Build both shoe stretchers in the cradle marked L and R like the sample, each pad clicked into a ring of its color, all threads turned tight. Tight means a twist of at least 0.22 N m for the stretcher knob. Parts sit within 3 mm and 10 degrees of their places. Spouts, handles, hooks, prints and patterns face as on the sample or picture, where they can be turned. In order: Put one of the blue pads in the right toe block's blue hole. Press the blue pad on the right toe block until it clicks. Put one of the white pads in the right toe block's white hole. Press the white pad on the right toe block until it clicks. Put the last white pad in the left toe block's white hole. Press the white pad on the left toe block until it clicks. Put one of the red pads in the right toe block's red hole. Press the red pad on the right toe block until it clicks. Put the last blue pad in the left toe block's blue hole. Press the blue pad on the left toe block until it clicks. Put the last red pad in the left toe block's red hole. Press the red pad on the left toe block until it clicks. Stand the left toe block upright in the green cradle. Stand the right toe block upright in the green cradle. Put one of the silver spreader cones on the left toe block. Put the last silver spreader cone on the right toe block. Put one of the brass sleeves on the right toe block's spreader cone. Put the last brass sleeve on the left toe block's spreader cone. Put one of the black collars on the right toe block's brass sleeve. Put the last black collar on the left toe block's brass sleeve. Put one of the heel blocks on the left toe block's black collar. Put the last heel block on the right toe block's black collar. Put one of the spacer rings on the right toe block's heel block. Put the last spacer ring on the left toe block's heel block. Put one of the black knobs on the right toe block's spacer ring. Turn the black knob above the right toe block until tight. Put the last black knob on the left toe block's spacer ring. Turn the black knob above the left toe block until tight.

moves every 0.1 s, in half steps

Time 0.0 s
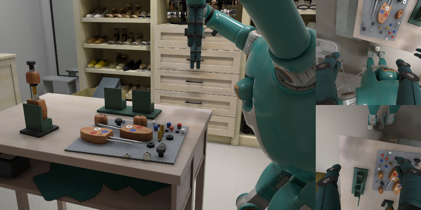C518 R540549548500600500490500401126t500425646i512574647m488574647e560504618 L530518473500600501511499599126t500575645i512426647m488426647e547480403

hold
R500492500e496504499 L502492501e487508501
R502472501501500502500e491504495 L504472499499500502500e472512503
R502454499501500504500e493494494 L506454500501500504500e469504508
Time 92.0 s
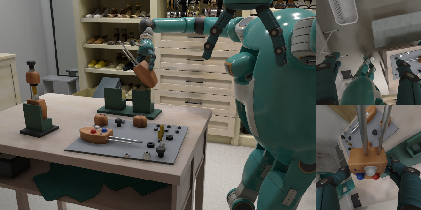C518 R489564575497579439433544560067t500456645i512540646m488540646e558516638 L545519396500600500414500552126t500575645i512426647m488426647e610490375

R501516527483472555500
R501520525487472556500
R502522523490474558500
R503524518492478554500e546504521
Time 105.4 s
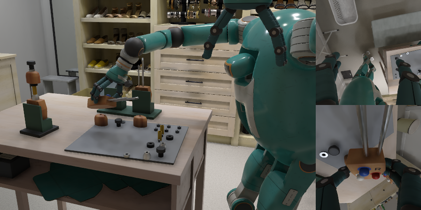C518 R451581523449586492441458430067t500456645i512541646m488539646e522527589 L545519396500600500414500552126t500575645i512426647m488426647e610491375

R502448592454526485500e535490607
R503450594455526483500e541488600
R503452596455528482500e546492589
R502456598456528480500e549496580
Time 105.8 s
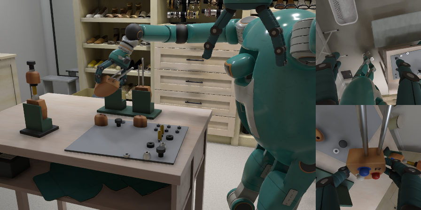C518 R452570543455585472424447462067t500456645i512541646m488539646e531525612 L545519396500600500414500552126t500575645i512426647m488426647e610491375

R502458598456526478500
R504466599457524476500
R504468601459524474500
R503474602460524472500
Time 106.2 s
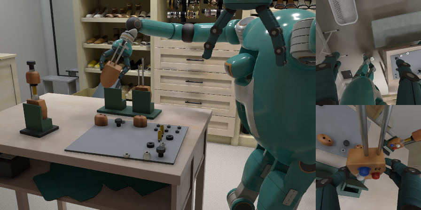C518 R453563562461580455412453491067t500456645i512541646m488539646e541525625 L545519396500600500414500552126t500575645i512426647m488426647e610491375

R503484602460524472500
R503496602460522470500
R504516592464520472500
R502538575466518472500
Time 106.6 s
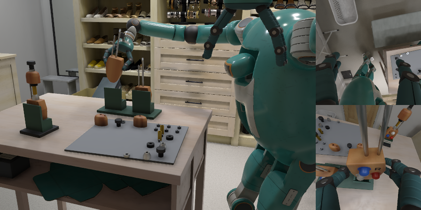C518 R455561587468570436405477522067t500456645i512541646m488539646e547528630 L545519396500600500414500552126t500575645i512426647m488426647e610491375

R501558548470516473500e492530490
R499568525476512475500e489532480
R497560503485508486500e488528482
R496544491e493522488
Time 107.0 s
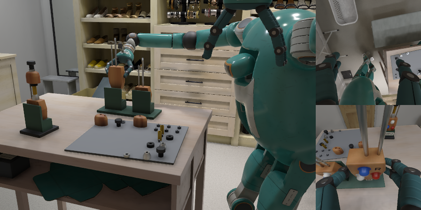C518 R455574593473562426406499534067t500456645i512541646m488539646e545535627 L545519396500600500414500552126t500575645i512426647m488426647e610491375

R498524491e498512493
R499514496e497506497
hold
hold
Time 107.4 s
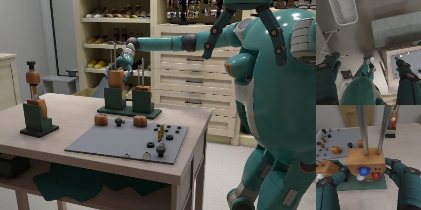C518 R455578592473562426406499534067t500456645i512541646m488539646e544537626 L545519396500600500414500552126t500575645i512426647m488426647e610491375

hold
hold
hold
R501502498
R499502496
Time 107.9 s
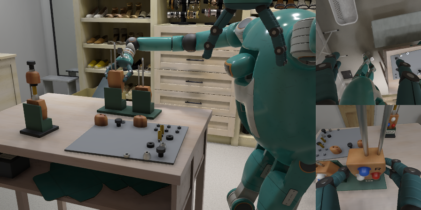C518 R455578592472562427406498534067t500456645i512541646m488539646e544537626 L545519396500600500414500552126t500575645i512426647m488426647e610490375

R498504493
R496504493
R498506493499498498500
R498506493
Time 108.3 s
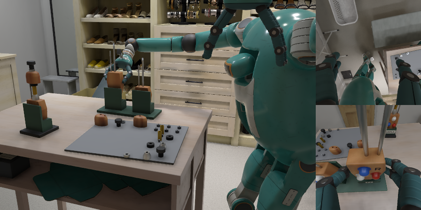C518 R454579590473562426406499533067t500456645i512541646m488539646e543538624 L545519396500600500414500552126t500575645i512426647m488426647e610490375

R498506493
R499508496
R499510498
R499510498
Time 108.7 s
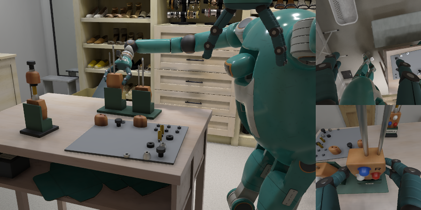C518 R454581589474562426406500533067t500456645i512541646m488539646e542539623 L545519396500600500414500552126t500575645i512426647m488426647e610490375

R501510498
R500510500
R500510500
R500508500
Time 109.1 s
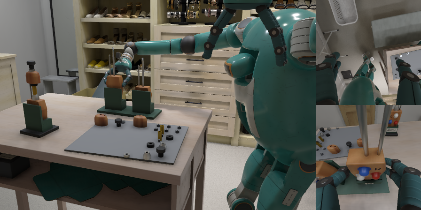C518 R454583589474562426406500533067t500456645i512541646m488539646e542540622 L545519396500600500414500552126t500575645i512426647m488426647e610490375

R500510500
R500510500
R500510500
R500510500
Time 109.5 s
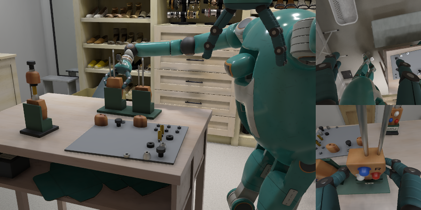C518 R454586589474562426406500533067t500456645i512541646m488539646e542541622 L545519396500600500414500552126t500575645i512426647m488426647e610490375

R500510500
R500510500
R500510500
R500510500
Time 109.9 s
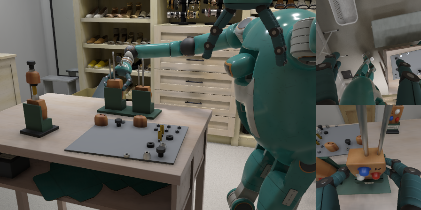C518 R454588589474562426406500533067t500456645i512541646m488539646e542542621 L545519396500600500414500552126t500575645i512426647m488426647e610490375

R500510500
R502510501
R502510501
R500510500
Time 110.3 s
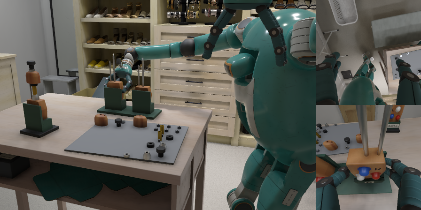C518 R454591589474562426406500533067t500456645i512541646m488539646e542543620 L545519396500600500414500552126t500575645i512426647m488426647e610490375

R500510500
R500510500
R500510500
R500508500
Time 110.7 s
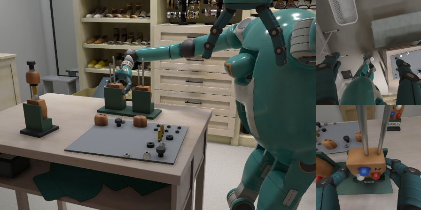C518 R454593589474562426406500533067t500456645i512541646m488539646e541544619 L545519396500600500414500552126t500575645i512426647m488426647e610490375

hold
R500504500
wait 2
R500506500t500526496i500480498m500479497
Rt500511502i500493502m500494502
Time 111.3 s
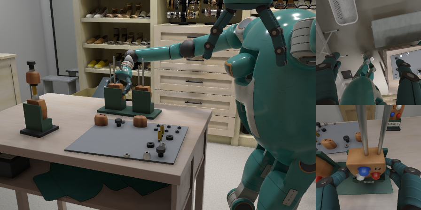C518 R454593589474562426406499533068t500455645i512541646m488539646e541545619 L545519396500600500414500552126t500575645i512426647m488426647e610490375

Rt500492505i500513504m500514504
Rt500476502i500523502m500525502
Rt500471499i500526499m500529499
Rt500480496i500518497
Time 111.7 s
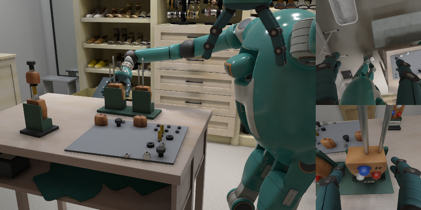C518 R454594589474562426406500533117t500431648i512565649m488565649e541545619 L545519396500600500414500552126t500575645i512426647m488426647e610491375

Rt500490497i500512497m500513497
Rt500494498i500507498
hold
Rt500498499
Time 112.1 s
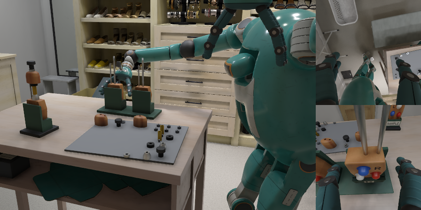C518 R454594589474562426406500533126t500424646i512573647m488573647e541545619 L545519396500600500414500552126t500575645i512426647m488426647e610490375

R501492504t500501500
R503482511
R505466518
R508450523
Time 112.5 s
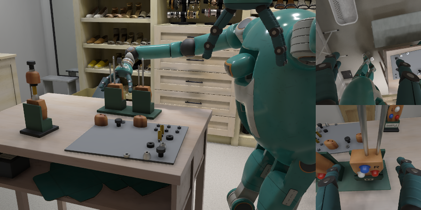C518 R455588592474562426406500533126t500425646i512574646m488574647e542543621 L545519396500600500414500552126t500575645i512426647m488426647e610490375

R508434523504500499500
R506424514511500497500
R502416501521500493500e499436518
R499414487528500489500
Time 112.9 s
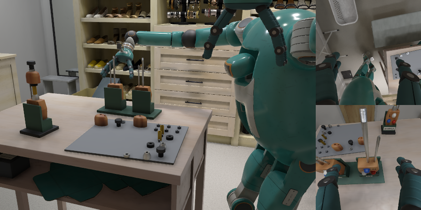C518 R455571594476571434406499533126t500425646i512574646m488574647e544533626 L545519397500600500414500552126t500575645i512426647m488426647e610491375

R499414473532500488500
R500418463534500489500
R504424454534500489500
R511430445532500488500
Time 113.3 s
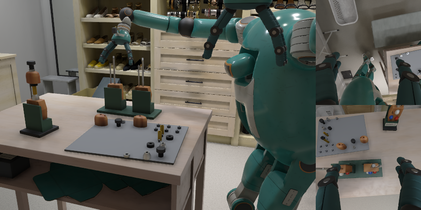C518 R455556587482586451406499533126t500425646i512574646m488574647e539518623 L545519396500600500414500552126t500575645i512426647m488426647e610491375

R521438437532500488500
R533448434534498489500
R545458440534498489500
R560466446533500486500e490458476
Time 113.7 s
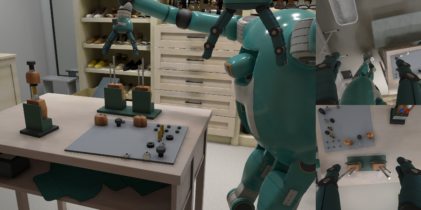C518 R462544574491596475405499533126t500425646i512574646m488574647e534508615 L545519396500600500414500552126t500575645i512426647m488426647e610491375

R569474459532500488500
R572482472530500490500
R562490484525500490500
R543494495517500492500e503480497
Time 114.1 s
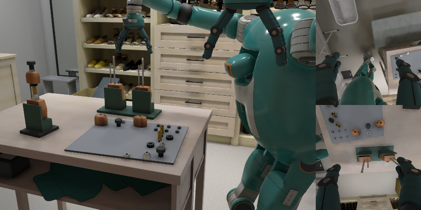C518 R478539567499600499406499533126t500425646i512574646m488574647e534502613 L545519396500600500414500552126t500575645i512426647m488426647e610491375

R525498501510500494500e504484499
R510498501
hold
hold
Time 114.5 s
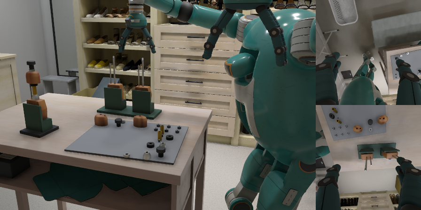C518 R480539567501600502406500533126t500425646i512574646m488574647e534500613 L545519396500600500414500552126t500575645i512426647m488426647e610490375

hold
B501502500
B503509501
B506517503
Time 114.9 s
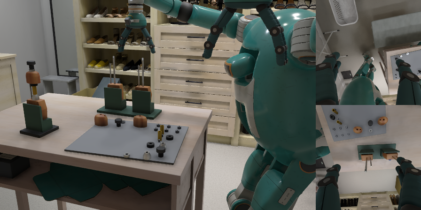C518 R480539565501600501406500533126t500425646i512574646m488574647e534500612 L545518395500600499414500552126t500575645i512426647m488426647e610490373

B509523504
B510525503
B508522503
B505515502
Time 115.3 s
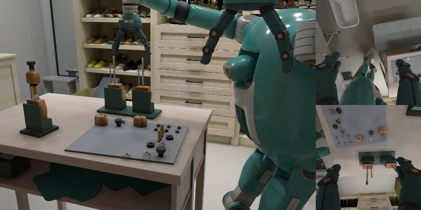C518 R475539552501600502405500532126t500425646i512574646m488574647e529500600 L542519382500600500414500551126t500575645i512426647m488426647e608490363

hold
B500500500
B500500500
B501502500
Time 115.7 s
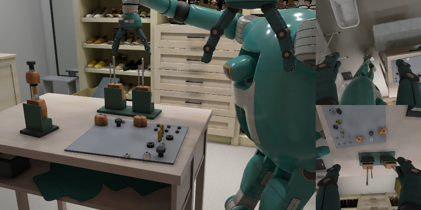C518 R476539553501600501405500532126t500425646i512574646m488574647e529500598 L543519382500600500414500551126t500575645i512426647m488426647e608490361

B501503501
B502505501
B502506501
B502506501
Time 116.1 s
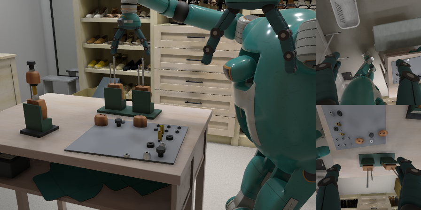C518 R475539549501600501405500532126t500425646i512574646m488574647e528500596 L542519380500600500414500550126t500575645i512426647m488426647e608490359

B503506501
B503507501
B503508501
B503509501
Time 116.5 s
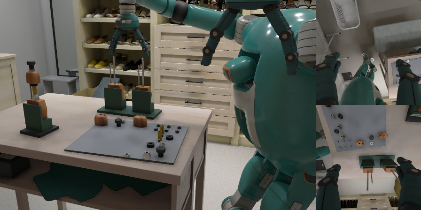C518 R474539546501600501405500531126t500425646i512574646m488574647e527500593 L542519377500600500413500550126t500575645i512426647m488426647e607490356

B503509501
B503509501
B504510501
B504510501
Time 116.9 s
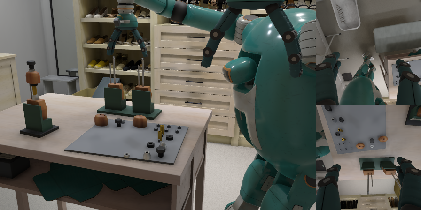C518 R472539542501600501405500531126t500425646i512574646m488574647e525500588 L541519372500600500413500550126t500575645i512426647m488426647e606490352

B504510502
B504510502
B503510501
B503509501
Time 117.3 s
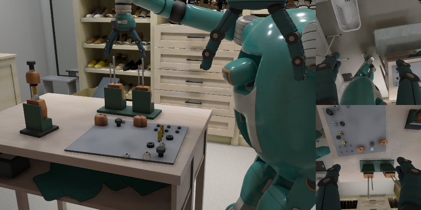C518 R471539536501600501405500531126t500425646i512574646m488574647e524500583 L540519366500600500413500549126t500575645i512426647m488426647e606490347

B503509501
B504509501
B503508501
B503508502
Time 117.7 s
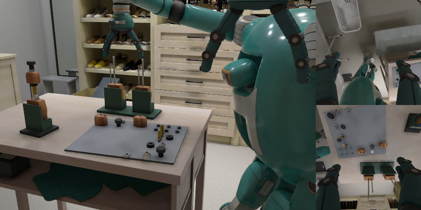C518 R469539531501600501405500530126t500425646i512574646m488574647e522500579 L539519362500600500413500549126t500575645i512426647m488426647e605490343

B503507501
B502506501
B502506501
B502505501
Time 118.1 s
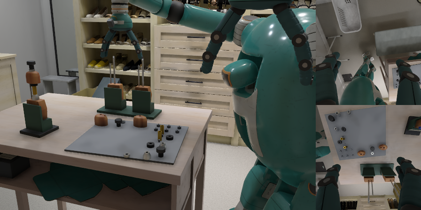C518 R469539528501600501405500530126t500425646i512574646m488574647e521500576 L539519359500600500413500549126t500575645i512426647m488426647e605490340

B502504500
B501503500
B501502500
hold
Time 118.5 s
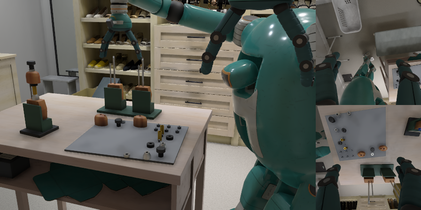C518 R468539527501600501405500530126t500425646i512574646m488574647e520500574 L539519358500600500413500549126t500575645i512426647m488426647e605490339

hold
B500501501
B500502501
R501500498 B501503500
B501504500
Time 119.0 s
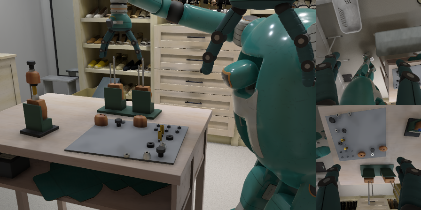C518 R468539526501600501405500530126t500425646i512574646m488574647e520500573 L539519357500600500413500549126t500575645i512426647m488426647e605490338

B502504501
B502504501
B502504500
B501505500
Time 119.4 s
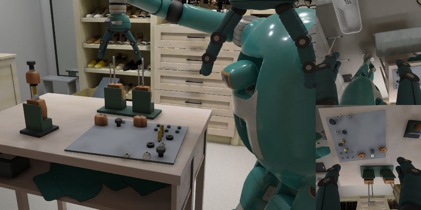C518 R467539524501600501404500530126t500425646i512574646m488574647e519500571 L539519355500600500413500548126t500575645i512426647m488426647e604490336

B501504501
B501504501
B502503500
B501503500
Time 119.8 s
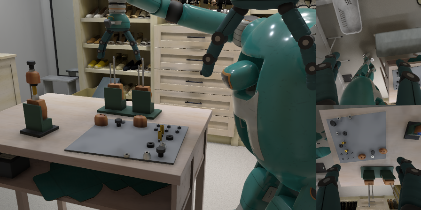C518 R467539521501600501404500529126t500425646i512574646m488574647e519500569 L538519353500600500412500548126t500575645i512426647m488426647e604490334

hold
hold
hold
hold
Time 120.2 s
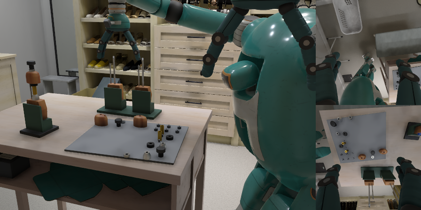C518 R467539521501600501404500529126t500425646i512574646m488574647e519500569 L539519353500600500412500548126t500575645i512426647m488426647e604490334

hold
hold
hold
hold
hold
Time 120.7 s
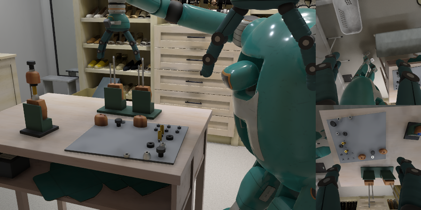C518 R467539521501600501404500529126t500425646i512574646m488574647e519500569 L538519353500600500412500548126t500575645i512426647m488426647e604490334

R503504497500498500500t500506500i500494500m500494500
R506512493500496500500t500512500i500488500m500488500
R514522487500492500500t500511500i500488500m500489500
R522532479500486500500t500510499i500489499m500490499
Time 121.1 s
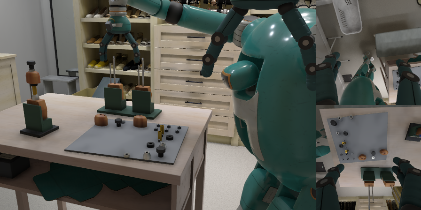C518 R468542519501600502403500526111t500435646i512563647m488563647e519501569 L538519353500600500412500548126t500575645i512426647m488426647e604490334

R528544472500482500500t500507500i500489500m500489500
R534552468500480500500t500506500i500488500m500489500
R537556464498478499500t500506500i500487500m500488500
R537556464498478499500t500506500i500488496m500489498
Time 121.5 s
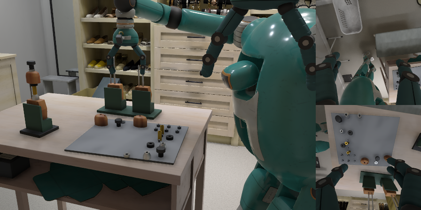C518 R475552512500600501401500511089t500443646i512549647m488551647e519506571 L538519353500600500412500548126t500575645i512426647m488426647e604490334

R537556464500476500500t500507500i500488491m500489494
R539556465500476500500t500508500i500487485m500488488
R539558463500478500500t500509498i500489488m500488486
R539558463500478500500t500509494i500490493m500489490
